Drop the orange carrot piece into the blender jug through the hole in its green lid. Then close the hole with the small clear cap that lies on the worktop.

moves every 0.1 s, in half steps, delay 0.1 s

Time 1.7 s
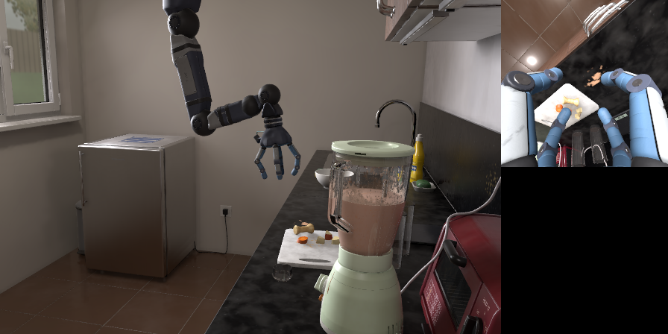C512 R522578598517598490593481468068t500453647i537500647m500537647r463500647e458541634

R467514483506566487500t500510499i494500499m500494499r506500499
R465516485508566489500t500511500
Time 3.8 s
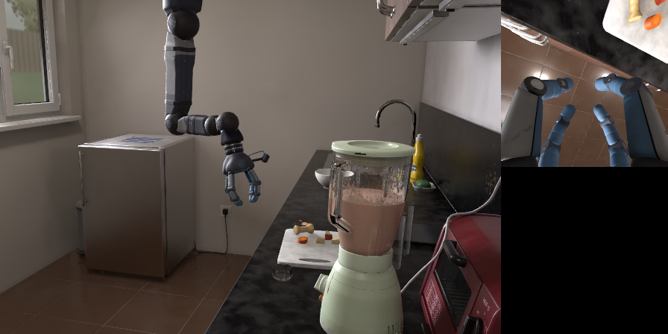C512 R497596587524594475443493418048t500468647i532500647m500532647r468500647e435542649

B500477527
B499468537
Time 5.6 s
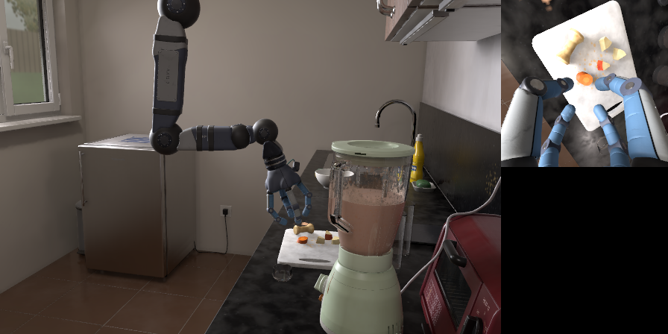C512 R533596545534594500520493402048t500468647i532500647m500532647r468500647e446542542

B500481522
B500490512
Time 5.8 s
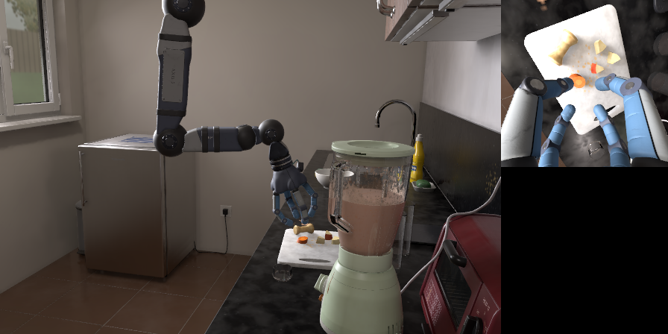C512 R536596544534594502524493403048t500468647i532500647m500532647r468500647e449542538

hold
hold
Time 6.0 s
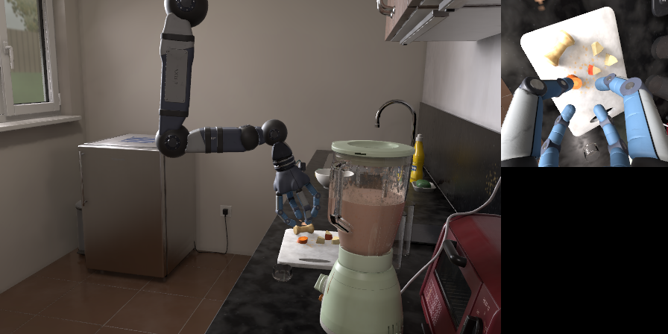C512 R537596544534594502526493404048t500468647i532500647m500532647r468500647e449542537

hold
hold
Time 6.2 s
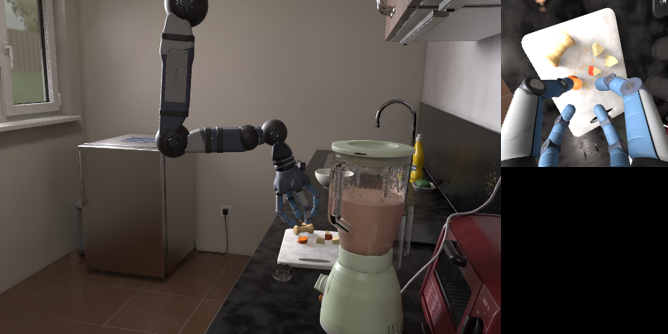C512 R537596544534594502526493404048t500468647i532500647m500532647r468500647e449542537

R500508502499498506500
R502518502498494512500
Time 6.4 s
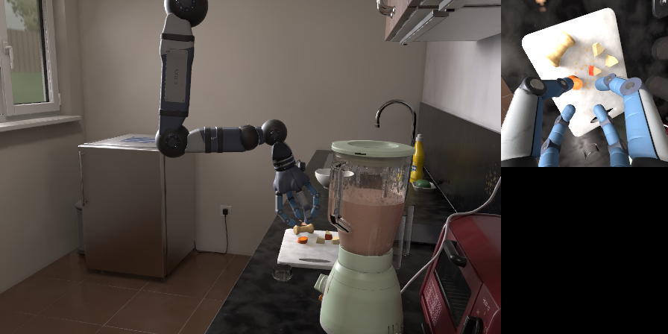C512 R537597544534594502526493404048t500468647i532500647m500532647r468500647e450543538

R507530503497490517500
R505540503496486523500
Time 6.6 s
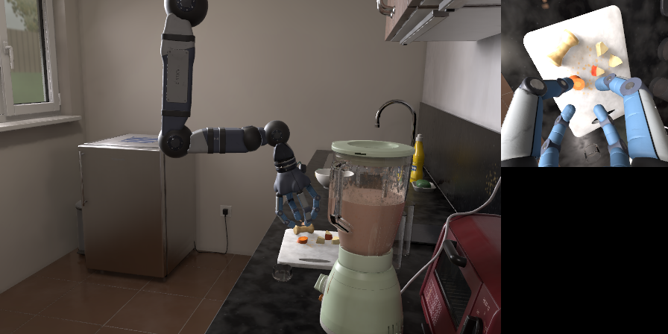C512 R537599545528596502529493405048t500468647i532500647m500532647r468500647e454543538

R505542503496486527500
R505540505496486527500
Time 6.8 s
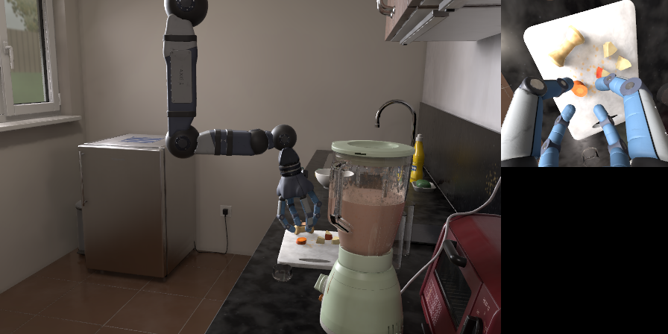C512 R537604545519598502535495407048t500468647i532500647m500532647r468500647e460543539

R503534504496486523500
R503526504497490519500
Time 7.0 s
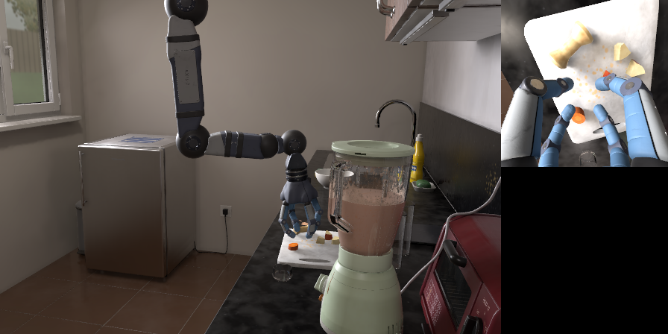C512 R538609546507600501542498409048t500468647i532500647m500532647r468500647e466543539

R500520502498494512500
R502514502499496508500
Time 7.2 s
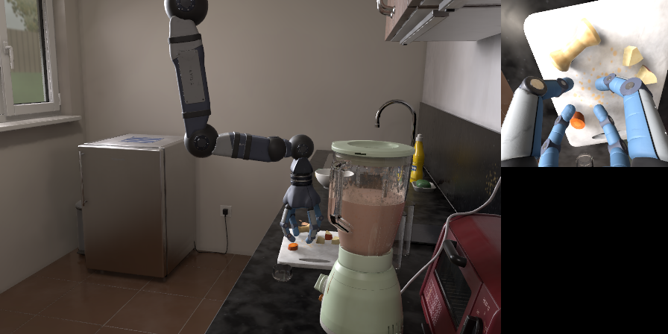C512 R538611546503600500544499410048t500468647i532500647m500532647r468500647e470542540

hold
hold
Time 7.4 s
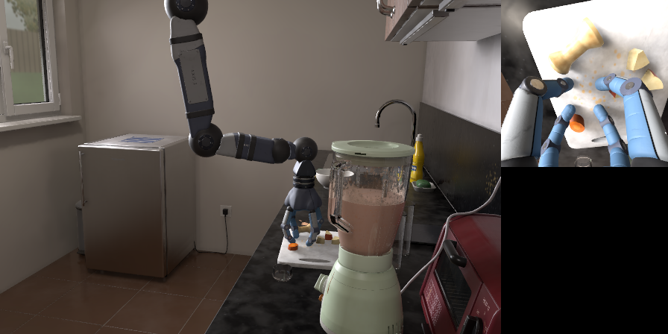C512 R538612546500600500545500411047t500468647i531500647m500532647r468500647e471542540

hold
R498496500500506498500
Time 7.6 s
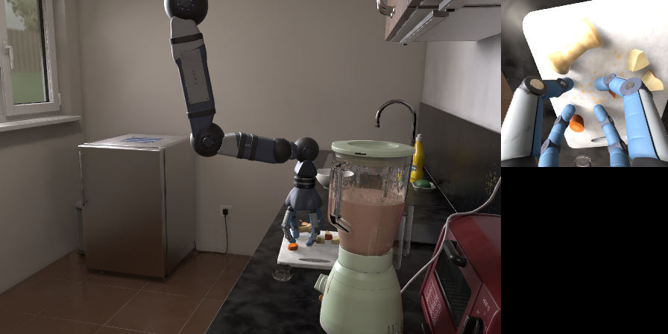C512 R538612546500600500545500411047t500468647i531500647m500532647r468500647e471542540

R498486500501514496500i501500500
R498472500501522492500
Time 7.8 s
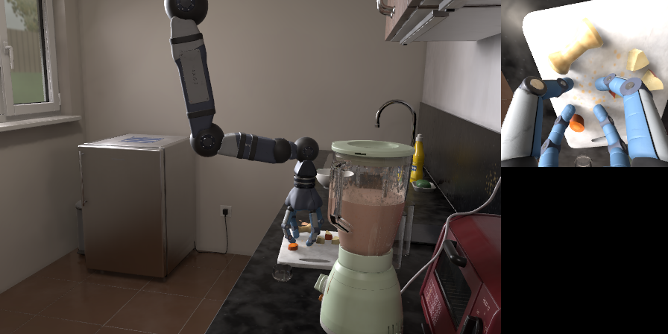C512 R538611546501600500542500409048t500468647i532500647m500532647r468500647e470542540

R496462499502528489500
R490458489502532489500
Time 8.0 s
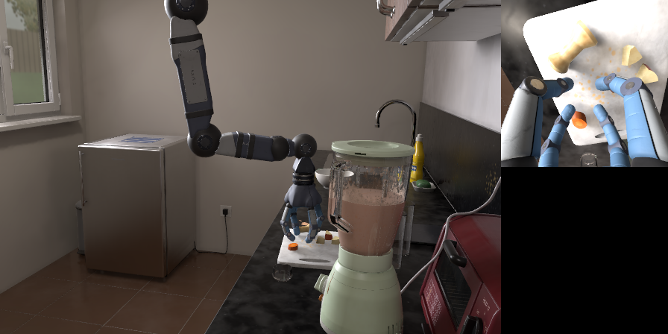C512 R537608546504600501533499406048t500468647i532500647m500532647r468500647e467543539

R485462480502532489500
R470484454501522492500
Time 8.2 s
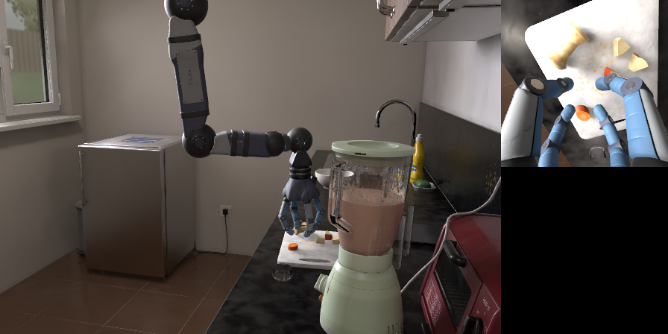C512 R536603544509600501521499402048t500468647i532500647m500532647r468500647e463543539

R457512434498510498500
R467538448497504509500
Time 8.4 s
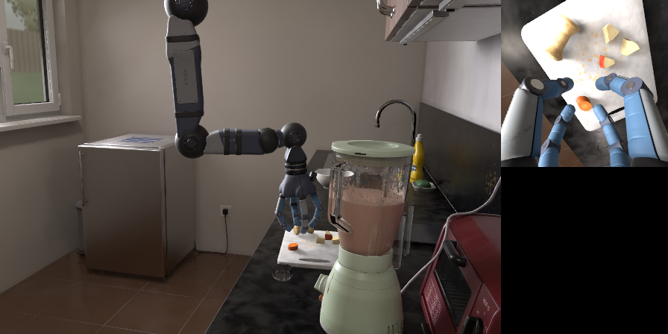C512 R532602538511599500514499401048t500468647i532500647m500532647r468500647e457543539

R490552477500500514500
R501544494500500514500
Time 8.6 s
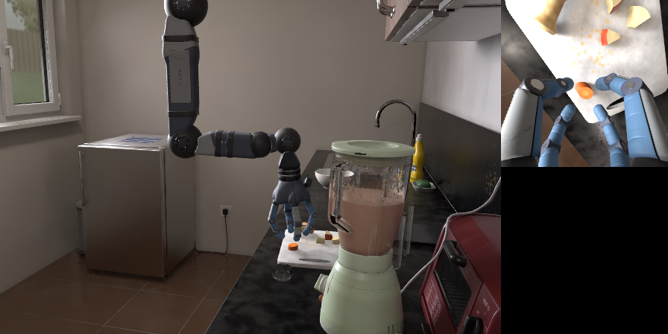C512 R530609534505600500513499401048t500468647i532500647m500532647r468500647e459543539

R500530498500500512500
R500516498
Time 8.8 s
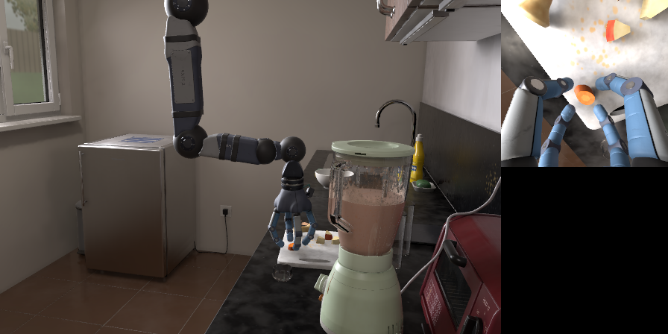C512 R529612534502600500513500401048t500468647i532500647m500532647r468500647e463543538

hold
hold
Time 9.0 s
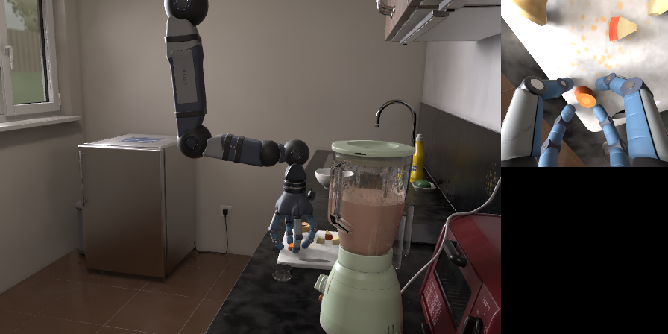C512 R529612533500600500513500401047t500468647i532500646m499531646r468500646e463543538

R500506500t500502500i499500500m501499500r501500500
R500504500t500505500i496500500m501495500r505500500
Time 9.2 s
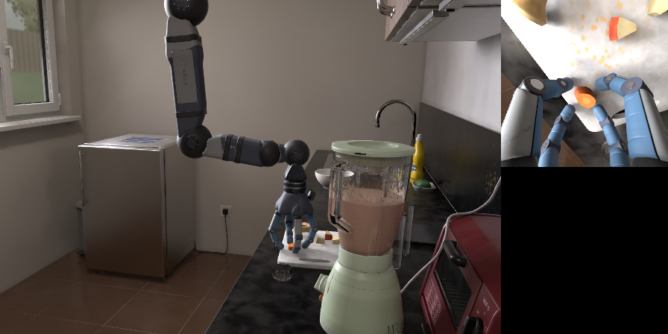C512 R530612533500600500513500401047t500468647i532500646m499531646r468500646e463543538

hold
Rt500505500i496500500m500495500r505500500
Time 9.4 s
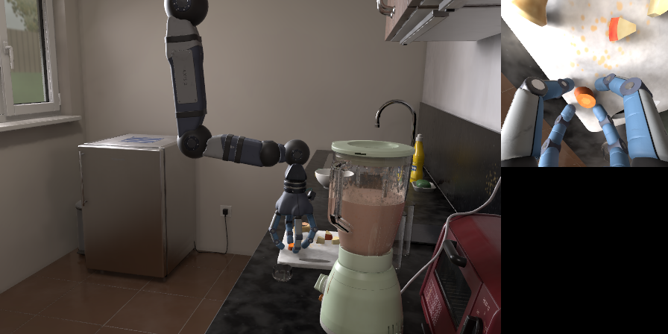C512 R530612534500600500513500401041t500471647i529500646m500528646r471500646e463543538

Rt500505500i496500500m500495500r505500500
Rt500505500i496500500m500495500r505500500
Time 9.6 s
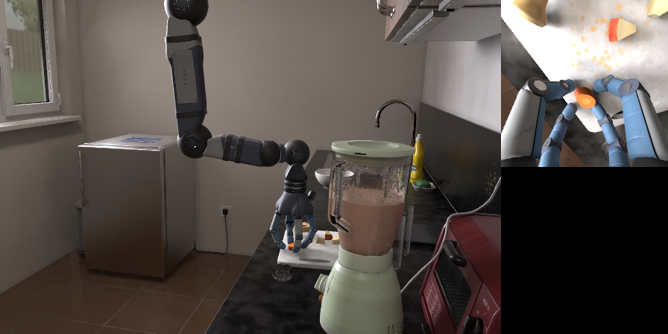C512 R530612534500600500513500401037t500473647i527500646m500526646r474500646e463543538

Rt500505500i496500500m500495500r505500500
Rt500505500i496500500m500495500r505500500
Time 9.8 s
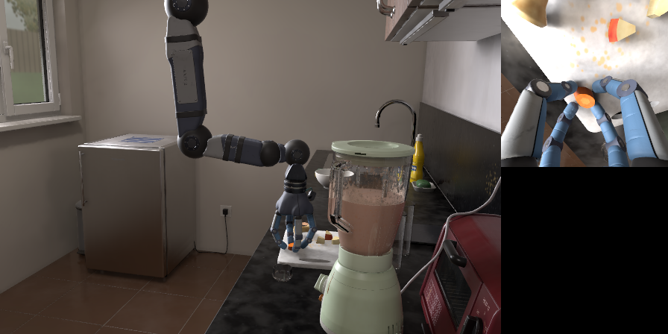C512 R530612534500600500513500401030t500476647i524500646m500522646r477500646e463543538

Rt500505500i496500500m500495500r504500500
Rt500500499i496500500m500501500r505500500
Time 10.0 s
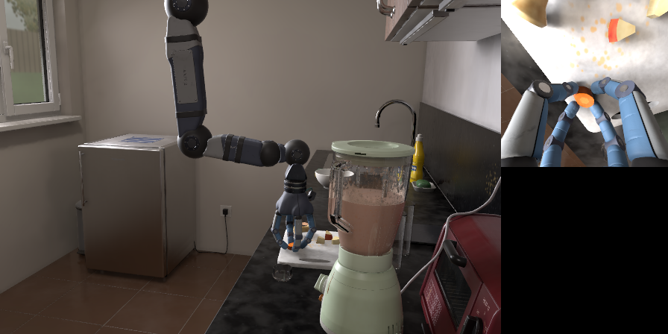C512 R530612534500600500513500401028t500478647i522500646m500521647r479500647e463543538

Rt500499500i495500500m500501500r502500500
Ri495500500r499500500
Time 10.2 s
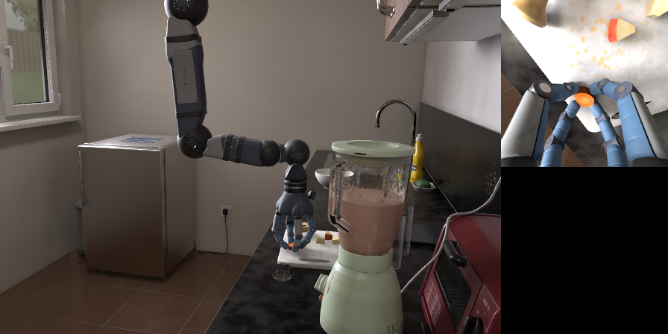C512 R530612534500600500513500401029t500477646i520500646m500522646r480499647e463543538

Ri500501500m499500500r500501500
R498498498t500503499i496500498m500494498r506501498e498492500
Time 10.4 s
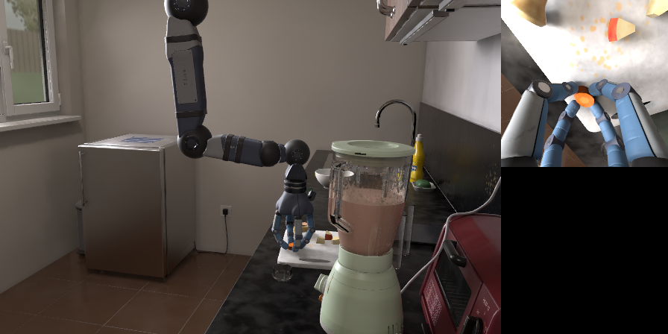C512 R530612534500600500513500401029t500477647i519500647m500522647r480499647e463543538

R498484498t500507497i492500496m500490496r511501495e498480500
R500468500t500509496i488500494m500487494r514500494e498466500
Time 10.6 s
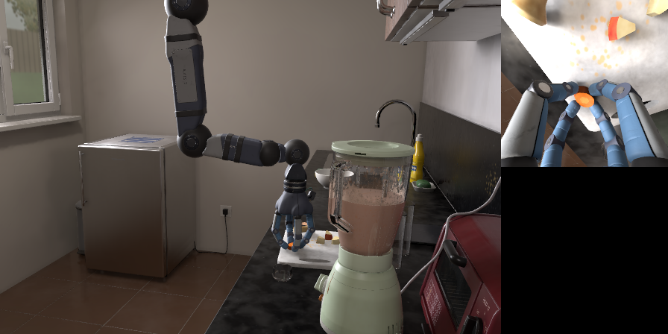C512 R529611533500600500513500401026t500478646i519500646m500520646r481500646e463541538

R500454502e498460500
R500446500t500507497r512500495e498458500
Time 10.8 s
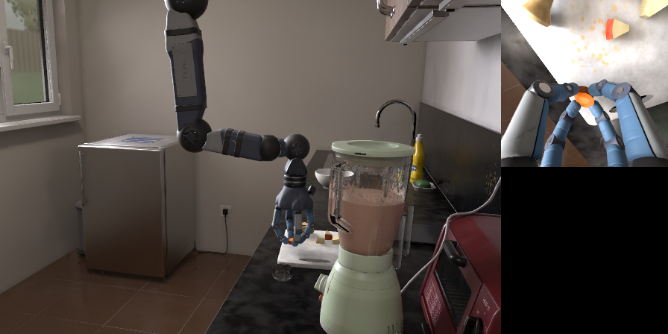C512 R529604533500600500513500401025t500478646i519500646m500519645r482500646e463537538

R500452500m499490496e500458500
R500456500e500458500
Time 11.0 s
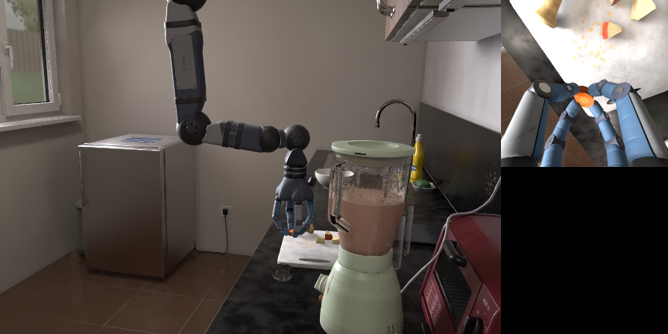C512 R530600533500600500513500401025t500478646i519500646m500519645r481500646e463532538

R500460500i489501495e500460500
R500464500e500460500
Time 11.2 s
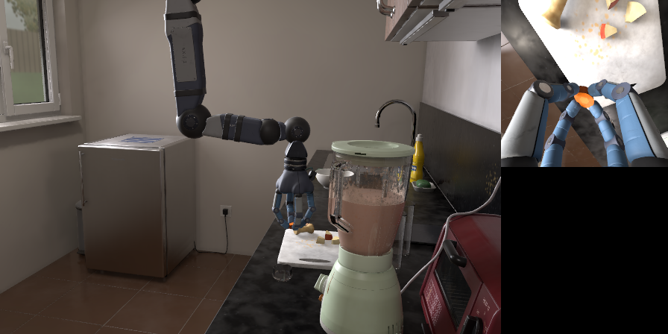C512 R530595533500600500513500401025t500478646i519500646m500519646r481500646e463527538

R500462500e500460500
R500460500e500460500
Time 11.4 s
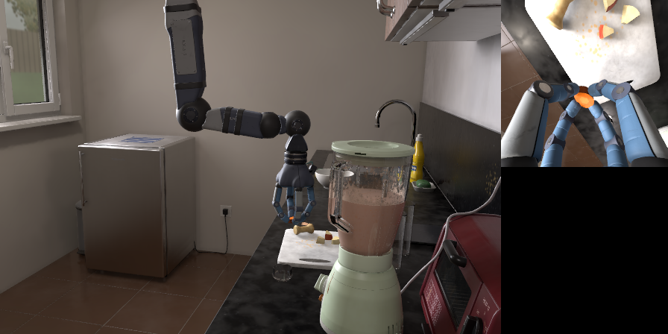C512 R529591533500600500513500401025t500478646i519500646m500519646r481500646e463523538

R500460500e500460500
R500462500e500460500
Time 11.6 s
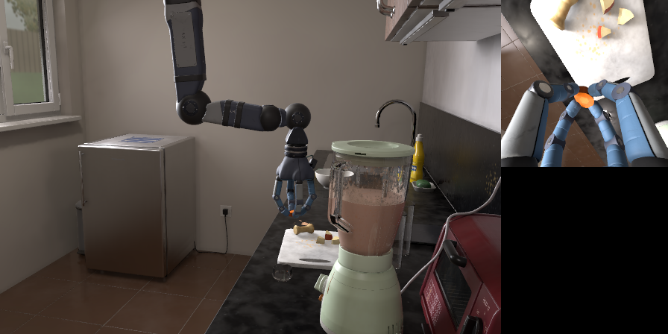C512 R530586533500600500513500401025t500478646i519500646m500519646r481500646e463518538

R500460500e500460500
R500466500e500460500
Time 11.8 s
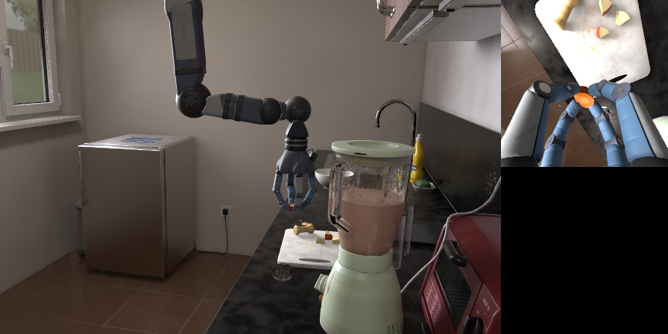C512 R530582533500600500513500401025t500478646i519500646m500519646r481500646e463514538

R500478500e500462500
R500490500
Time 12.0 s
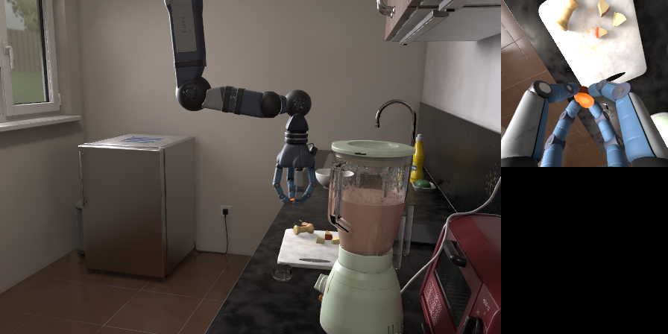C512 R530579533500600500513500401025t500478646i519500646m500519646r481500646e463510538

hold
hold
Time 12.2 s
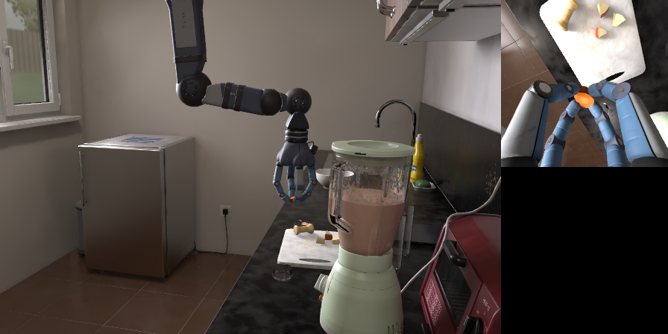C512 R529579533500600500513500401025t500478646i519500646m500519646r481500646e463509538

hold
hold
R501492492502506498500
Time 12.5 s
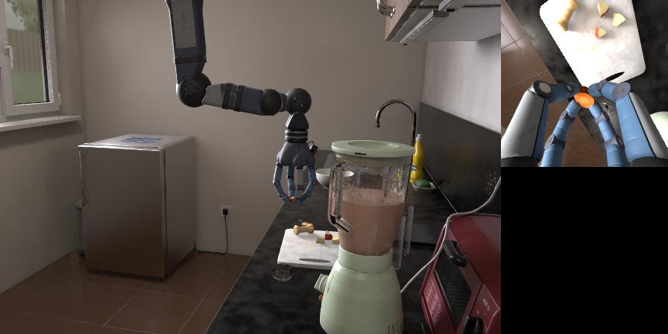C512 R530579533500600500513500401025t500478646i519500646m500519646r481500646e463509538

R503482481501514496500
R505470471501522496500
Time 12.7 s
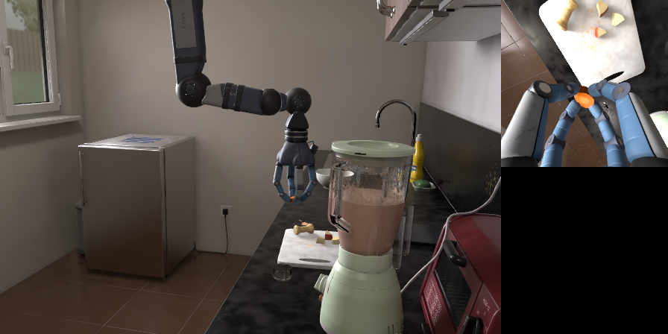C512 R530577531502600500508500400025t500478646i519500646m500519646r481500646e462509538

R510464462499530494500
R511460458499534494500
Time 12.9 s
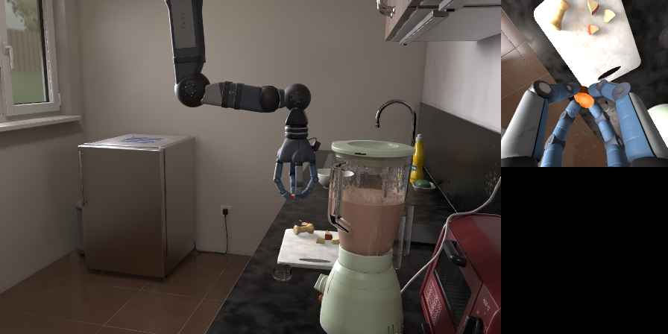C512 R531574529503600500500500400025t500478646i519500646m500519646r481500646e462509538

R509458456499534494500
R509458456499534492500
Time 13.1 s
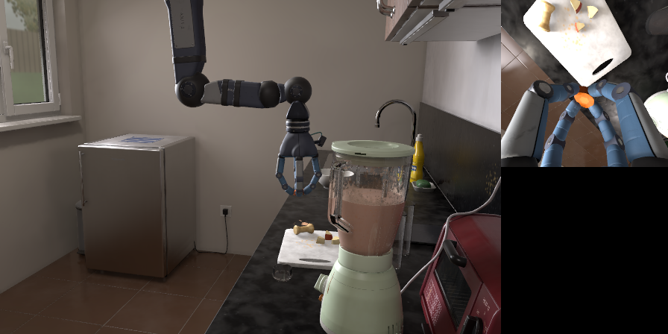C512 R532569524506600500487500401025t500478646i519500646m500519646r481500646e463509538

R509458456499534492500m500490496r513500494
R511458456499534492500
